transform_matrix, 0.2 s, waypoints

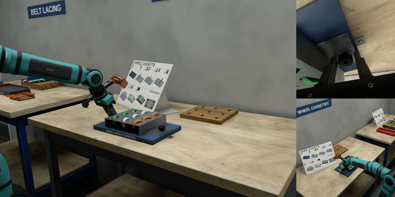R 550 102 44, 45 9 -89, -21 98 0, 38. Camera 89 -1094 420, 47 85 -23, 87 -49 -4
matrix: -0.870 -0.210 0.445 0.550 -0.188 0.978 0.095 0.102 -0.455 -0.001 -0.890 0.044; gripper: 0.038

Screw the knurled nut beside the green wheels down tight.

matrix: -0.965 -0.211 0.153 0.552 -0.209 0.978 0.030 0.102 -0.156 -0.003 -0.988 0.044
